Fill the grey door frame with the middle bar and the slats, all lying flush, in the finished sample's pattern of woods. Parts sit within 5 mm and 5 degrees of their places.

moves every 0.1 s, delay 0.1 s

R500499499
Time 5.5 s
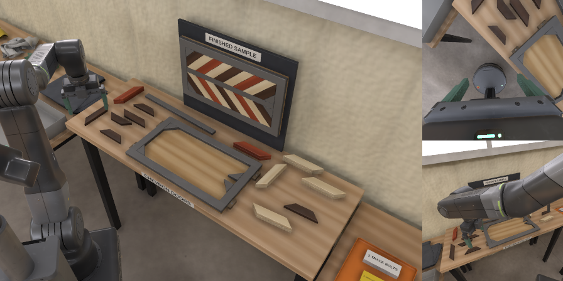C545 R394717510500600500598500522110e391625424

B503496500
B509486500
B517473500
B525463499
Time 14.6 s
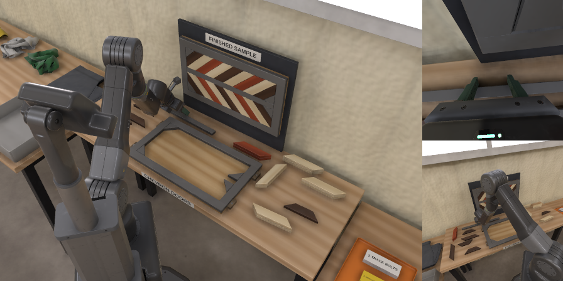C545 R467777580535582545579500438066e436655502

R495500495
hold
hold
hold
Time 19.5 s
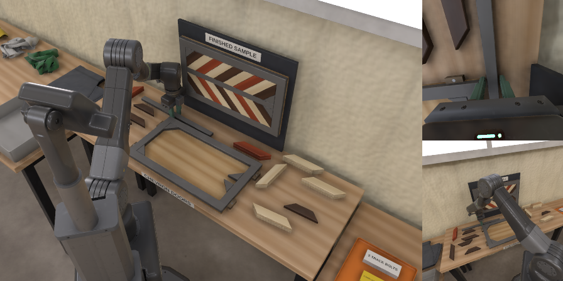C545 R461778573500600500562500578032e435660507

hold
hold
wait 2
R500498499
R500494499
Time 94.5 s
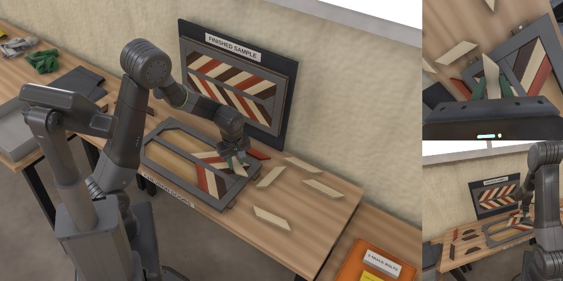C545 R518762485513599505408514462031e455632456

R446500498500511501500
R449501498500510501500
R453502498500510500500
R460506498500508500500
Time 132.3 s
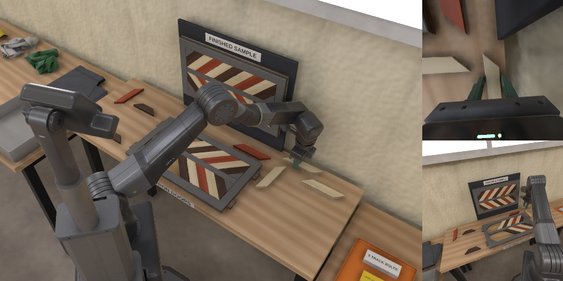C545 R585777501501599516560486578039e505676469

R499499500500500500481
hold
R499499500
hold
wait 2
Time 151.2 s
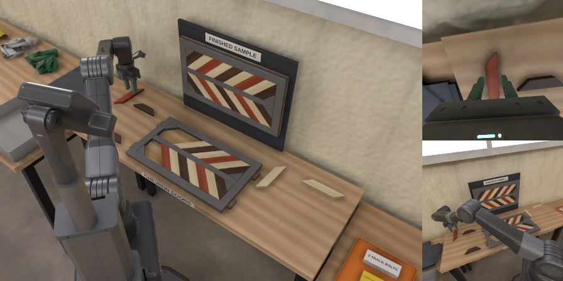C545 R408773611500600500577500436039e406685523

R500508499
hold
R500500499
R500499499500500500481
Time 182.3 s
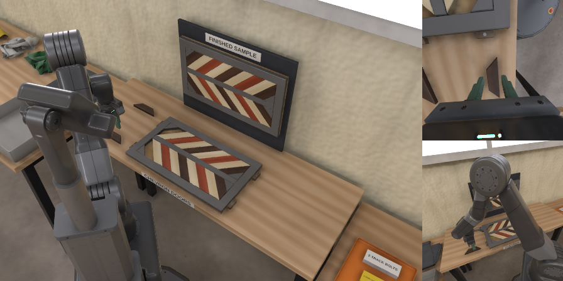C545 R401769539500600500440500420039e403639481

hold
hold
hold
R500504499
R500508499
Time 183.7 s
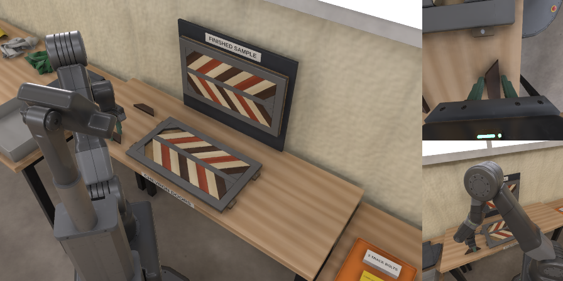C545 R401777539500600500440500420039e402642486

hold
R500499499
R500494499
R500487499500499500500
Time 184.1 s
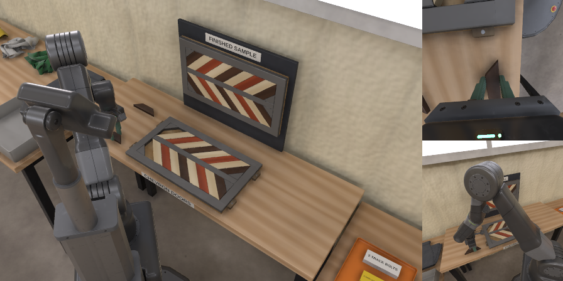C545 R402776539500600500440500420030e402642485

R501477498501497500500
R503469497500495500500
R506470496500489500500
R509478496500484500500
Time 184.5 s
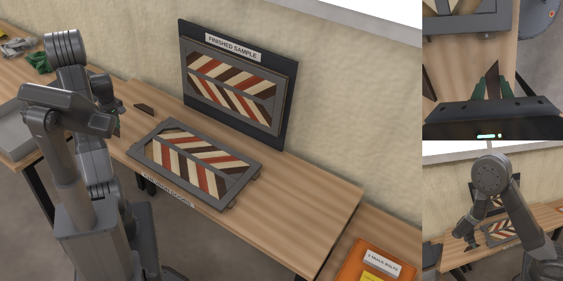C545 R402766539500600500445500417030e404638480

R511489495500482500500
R511496494500481500500
R511499494500481500500
R510500494500481500500
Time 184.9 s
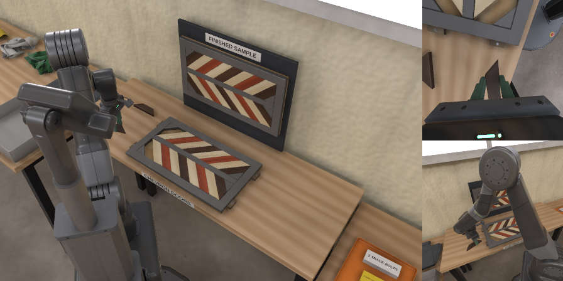C545 R407762537500600500470500405030e407635475

R510500494500481500500
R511499494500481500500
R511499494500481500500
R510499494500480500500
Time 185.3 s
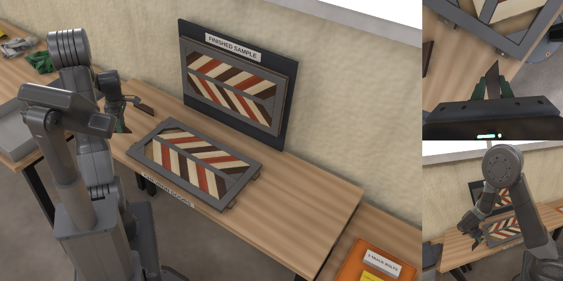C545 R411762534500600500499500400030e409634474

R510499494500480500500
R511499494500481500500
R511500494500481500500
R510500494500481500500
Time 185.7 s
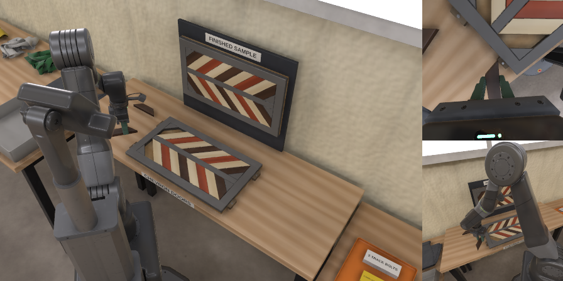C545 R416762532500600500528500404030e412633473

R510499494500481500500
R511499494500481500500
R511499494500481500500
R510499494500481499500
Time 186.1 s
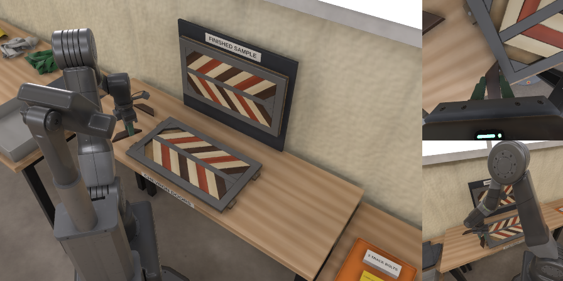C545 R421762530499600500554500416030e414632472

R510499494500481499500
R510500494500481500500
R511500494500481500500
R511499494500481500500
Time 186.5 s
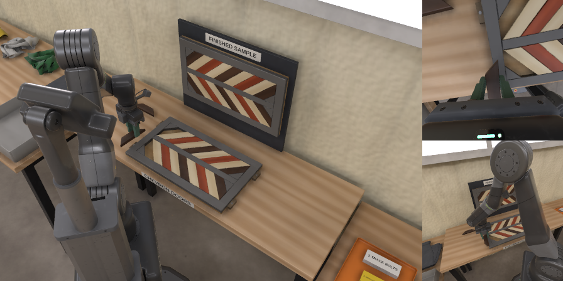C545 R425762528500600500576500435030e416632471

R510499494500481500500
R510500494500481500500
R510500494500480500500
R510499494500480500500
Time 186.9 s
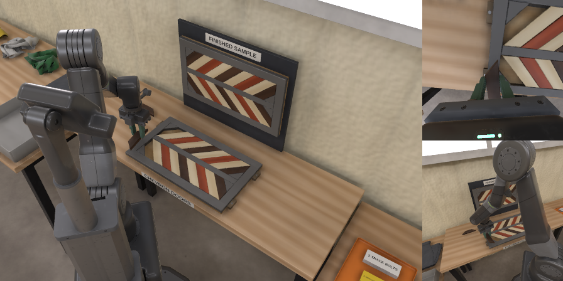C545 R430762526500600500592500460030e418631470

R510499494500481500500
R510499494500481500500
R510500494500481499500
R510501494500482499500
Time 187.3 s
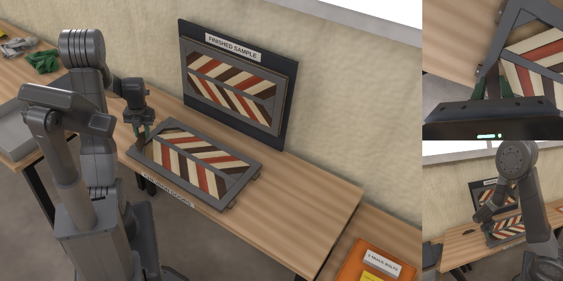C545 R434762524500600500599500489030e420631469

R509504495500485500500
R507507496500487500500
R505512497500491500500
R503514498500494500500
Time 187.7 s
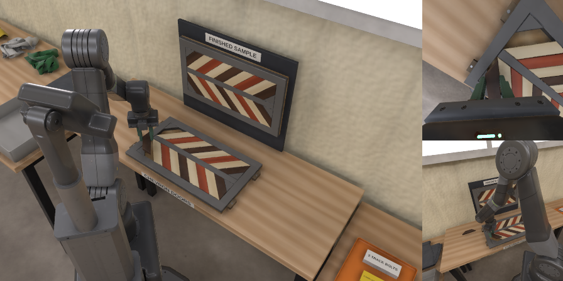C545 R438766522500600500599500512030e422631471

R501512499
R500507499
R499504499
hold
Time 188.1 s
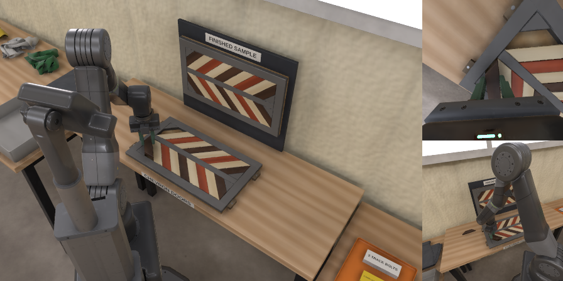C545 R438769522500600500599500514030e422633474

R500500499
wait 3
R499501499
R499503499
R500505500
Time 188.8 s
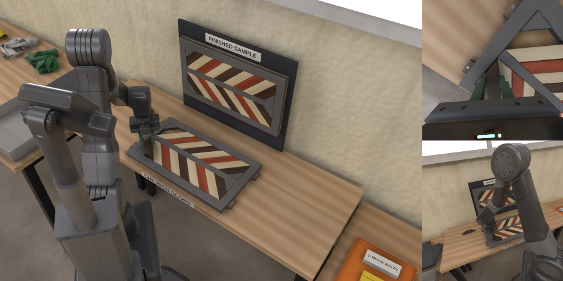C545 R438770522500600500599500514030e422633475

R500505500
R500504499
R500504499
R500503499
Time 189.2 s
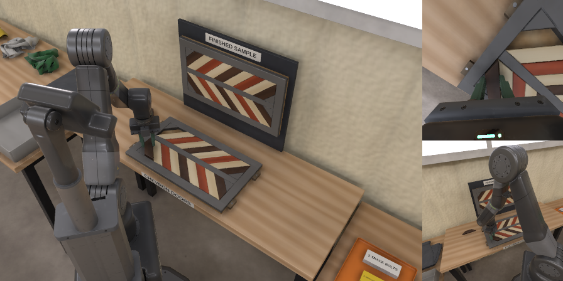C545 R438772522500600500599500514030e422634477

R499502499
R499501499500500500510
R500500499500500500509
hold
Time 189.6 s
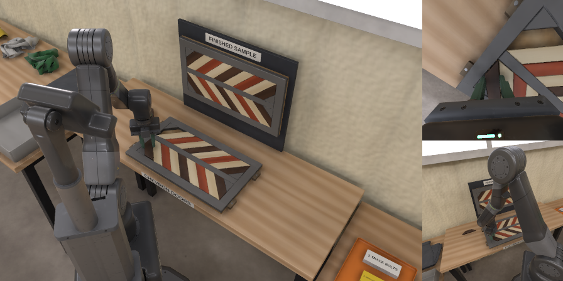C545 R438774522500600500599500514030e422635478

hold
hold
hold
hold
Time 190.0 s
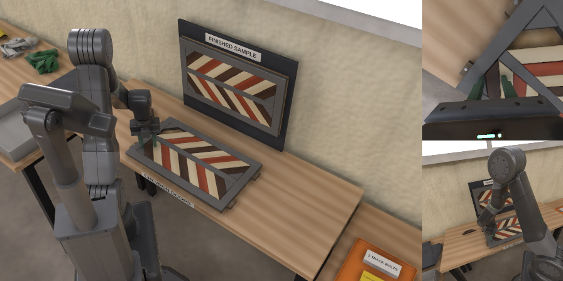C545 R438774522500600500599500514039e422635478

hold
R499494499
R499488501
R498480507500498500500
R497475516500494500500
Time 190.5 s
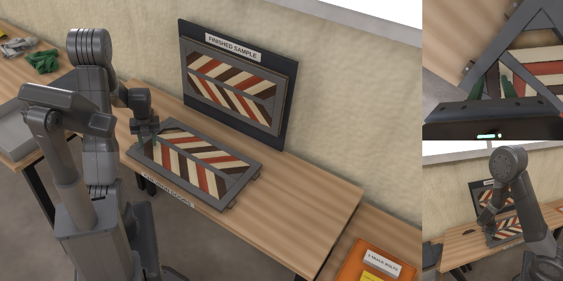C545 R438771522500600500599500514039e422634476

R493479531500489500500
R490487545500485500500
R489494552500482500500
R489497554500481500500
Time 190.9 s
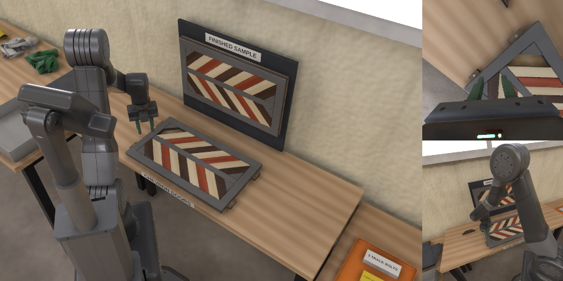C545 R435763535500600500596500529039e420634476

R489499554500482500500
R489500553501482500500
R489500553501482500500
R489500552501482500500
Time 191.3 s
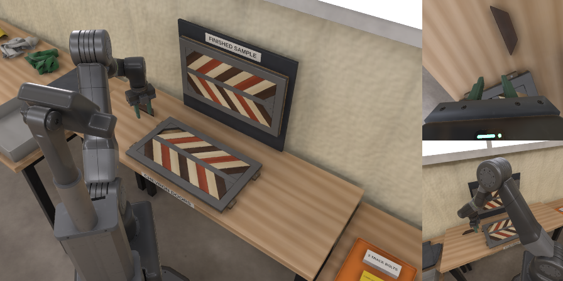C545 R430762559500600499584500555039e418643490

R490502549501483500500
R491504543501485500500
R493508533500488500500
R495512523500492500500
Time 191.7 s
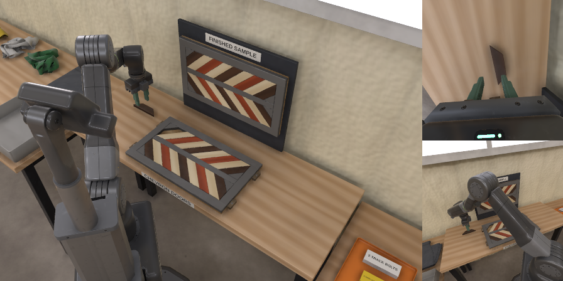C545 R426763580500600500567500574039e415655503

R497512512501496500500
R499510504
R500507500
R500504499
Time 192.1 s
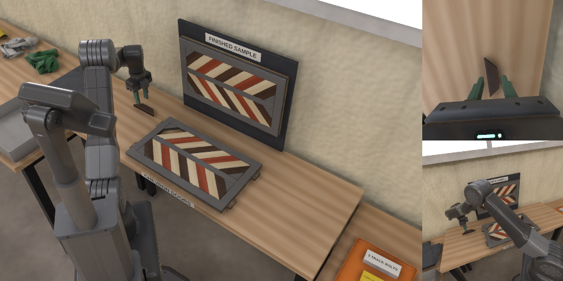C545 R424768587500600500561500579039e414661509

hold
hold
hold
R499503499500498500500
R498508499
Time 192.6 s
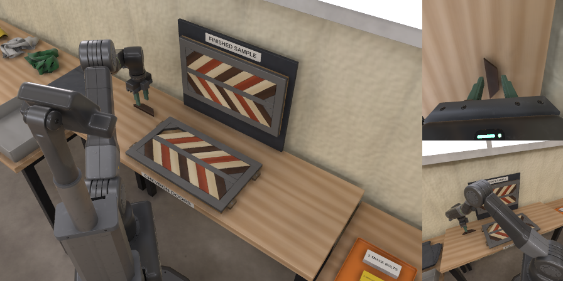C545 R424770587500600500561500579039e414662509

R498512499
R499514499500499500500
R500512499
R500508499
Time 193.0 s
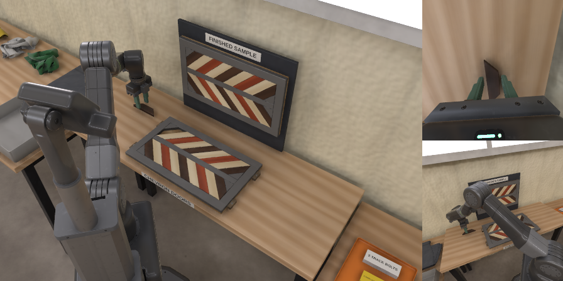C545 R424775587500600500560500580039e414664511

hold
hold
R500499499500500500481
hold
hold
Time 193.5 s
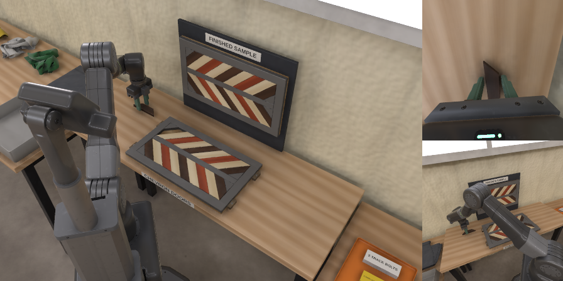C545 R424777587500600500559500581039e414665512

hold
hold
hold
hold
R499495499
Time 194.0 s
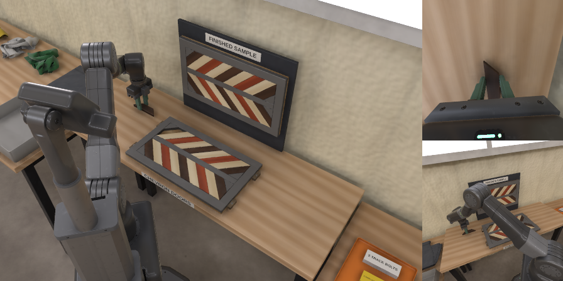C545 R424777587500600500559500581030e414665512

R500489498
R502479496500499500500
R505471492500497500500
R511470483500491500500
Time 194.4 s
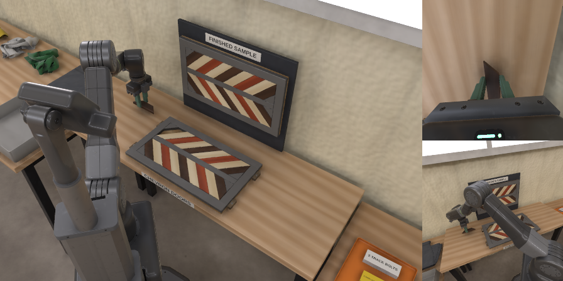C545 R424771586500600500558500581030e414663510

R518475473500486500500
R523485467500484500500
R525494464500482500500
R525498464500482500500
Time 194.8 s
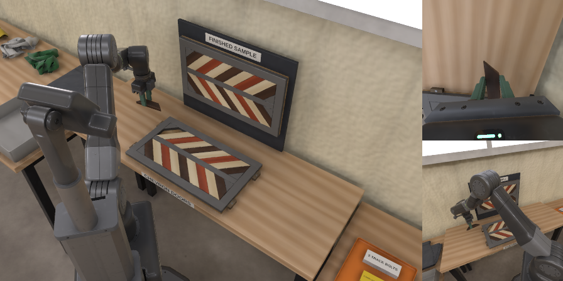C545 R433762575500600500540500592030e418652501

R524499465500482500500
R524499465500482500500
R524499464499482500500
R523500465499483500500
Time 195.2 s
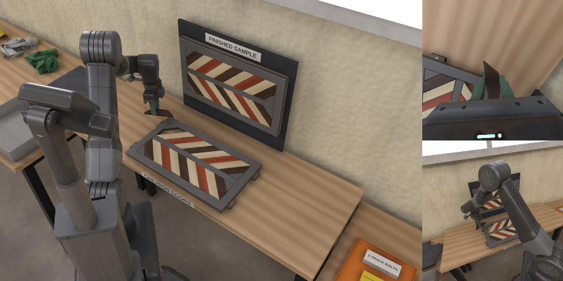C545 R444762560500600500514500599030e424645492

R521502468500484499500
R518505473500486499500
R515509478500489500500
R510512486500493500500
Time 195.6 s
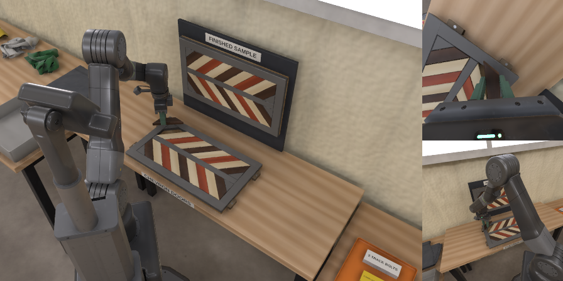C545 R453764547500600500491500600030e428640486

R505512491500496500500
R501509496
R500506498
R500503499
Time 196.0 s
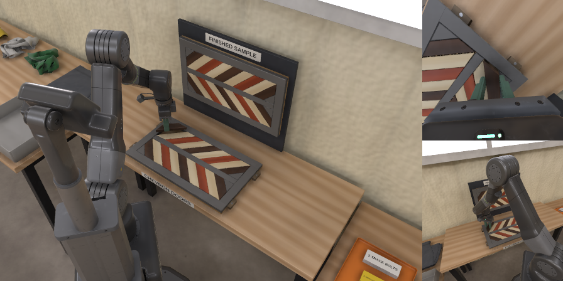C545 R455769544500600500485500599030e430642487

R500501499
R499500499
hold
hold
hold
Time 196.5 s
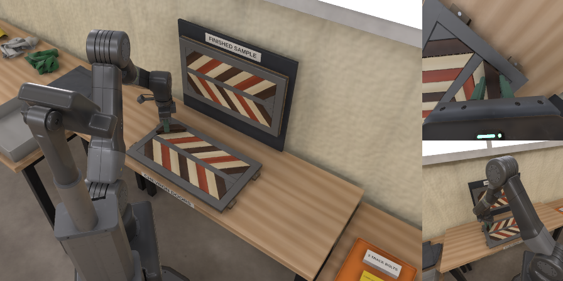C545 R455770544500600500486500599030e430642488

R500500499
R500502499
R500504499
R500505498
R500504498
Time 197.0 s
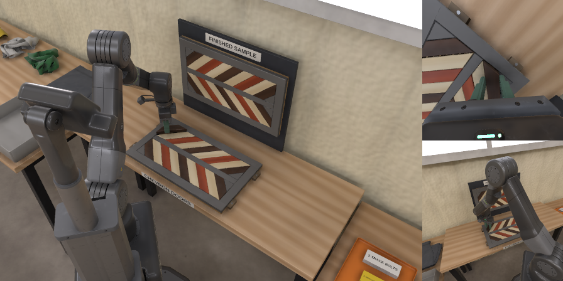C545 R455771544500600500486500599030e431642489

R500503499
R500503499
hold
R499501499500500500510
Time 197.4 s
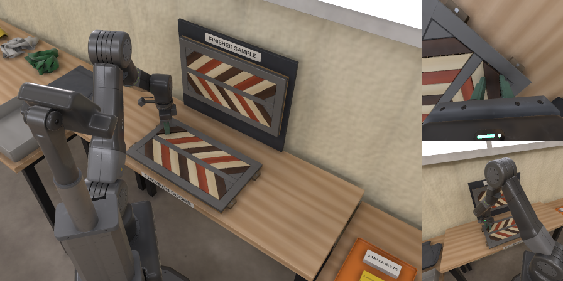C545 R455773544500600500486500599030e431643490

R499500499500500500509
hold
hold
hold
